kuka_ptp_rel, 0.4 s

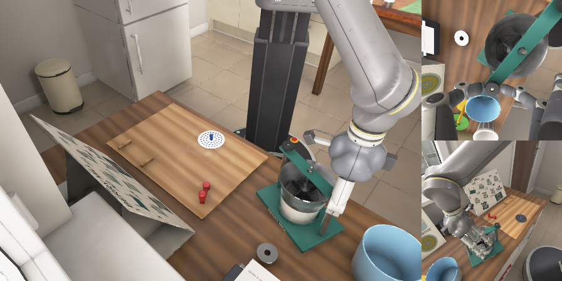R joints 7 71 39 65 -64 67 -146, 736 158 920, 0 0 -100, -96 29 0, 34, tips 0 -30 158, 30 125 157, 0 27 160, -30 124 157. Torso joints 903. Base. Camera 1193 -23 1461, -72 -16 -68, -22 98 -1

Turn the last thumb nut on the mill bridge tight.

PTP_REL {A1 0.05, A2 -0.11, A3 -0.13, A4 0.19, A5 0.18, A6 -0.15, A7 0.24}
GRIP(27.3)
SET_thumb({thumb_x 0.0, thumb_y 4.9, thumb_z 0.0})
SET_middle({middle_x 0.0, middle_y -4.4, middle_z 0.2})
